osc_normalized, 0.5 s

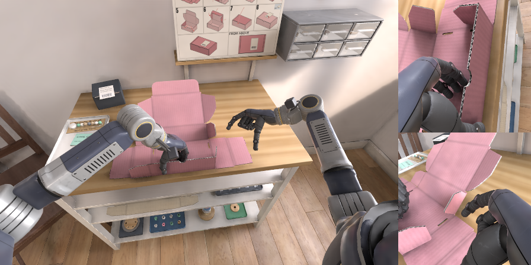R 529 -267 842, -23 70 -67, 92 38 9, 81, tips 18 -31 114, 21 88 126, 5 40 64, -10 38 58, -22 37 54. L 483 -25 805, -11 18 -98, -51 83 21, 59, tips 18 -10 125, 20 -86 125, 4 -82 125, -12 -78 122, -27 -80 109. Base. Head -14 46. Camera 110 -21 1335, 67 -17 -72, -24 -97 0

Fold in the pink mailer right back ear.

[0.091, 0.053, 0.026, 0.276, 0.331, -0.371, -0.67, 0.000, 0.000, 0.000, 0.000, 0.000, 0.000, 0.000, 0.000, 0.000, 0.000, 0.000, 0.000, 0.000, 0.000, 0.000, 0.000, 0.000, 0.000, 0.000, 0.000, 0.000, -0.19, 0.000, 0.000, 0.000, 0.000, 0.000, 0.000, 0.000, 0.000, 0.000, 0.000, 0.000, 0.000, 0.000, 0.000, 0.000, 0.000, 0.000, 0.000, 0.000, 0.000]
